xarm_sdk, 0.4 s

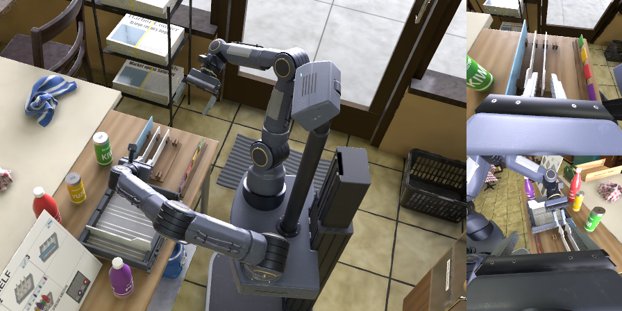R 353 -296 1104, 39 80 -46, 89 -45 -3, 110. L 501 -166 924, -21 -77 -60, -97 26 0, 26. Base. Camera 247 911 2383, -3 -62 -79, -100 -5 8
right.set_servo_cartesian([353.3, -295.6, 1103.9, -176.3, -62.8, 60.0])
right.set_gripper_position(850)
left.set_servo_cartesian([500.7, -165.7, 923.7, 179.7, -52.9, -104.6])
left.set_gripper_position(204)
base.move(0.0, 0.0, 0.0)

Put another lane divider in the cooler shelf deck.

right.set_servo_cartesian([353.3, -295.5, 1103.9, -176.4, -62.8, 60.1])
left.set_servo_cartesian([497.2, -177.9, 906.7, 179.7, -52.9, -104.5])
